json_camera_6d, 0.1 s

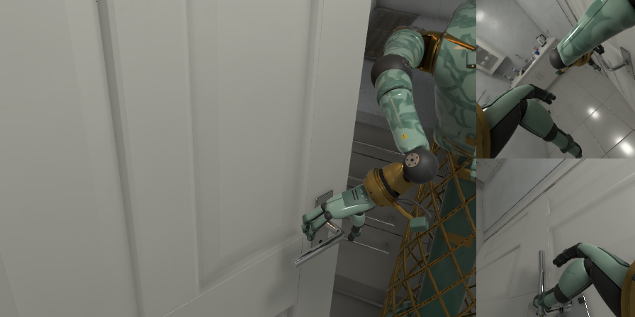R 158 132 1137, -20 67 72, -98 -8 -20, 62, tips 13 -1 104, 16 73 106, 5 74 106. L 406 1 1094, 0 80 60, 45 -53 72, 81, tips 13 10 103, 18 -89 104, 3 -89 105. Camera 1839, 1 -80 -60
{"right": {"position": [0.158, 0.132, 1.137], "rotation": [0.079, 0.740, -0.668, -0.977, -0.076, -0.199], "gripper": 0.062, "thumb": [0.013, -0.001, 0.104], "index": [0.016, 0.073, 0.106], "middle": [0.005, 0.074, 0.106]}, "left": {"position": [0.406, 0.001, 1.094], "rotation": [-0.893, -0.272, 0.358, 0.449, -0.532, 0.718], "gripper": 0.081, "thumb": [0.013, 0.010, 0.103], "index": [0.018, -0.089, 0.104], "middle": [0.003, -0.089, 0.105]}}

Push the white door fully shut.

{"right": {"position": [0.139, 0.116, 1.141], "rotation": [-0.022, 0.743, -0.669, -0.976, -0.162, -0.148], "gripper": 0.068, "thumb": [0.013, -0.001, 0.104], "index": [0.017, 0.079, 0.105], "middle": [0.004, 0.080, 0.106]}, "left": {"position": [0.405, 0.002, 1.093], "rotation": [-0.893, -0.271, 0.358, 0.450, -0.532, 0.717], "gripper": 0.081, "thumb": [0.013, 0.010, 0.103], "index": [0.018, -0.089, 0.104], "middle": [0.003, -0.089, 0.105]}}
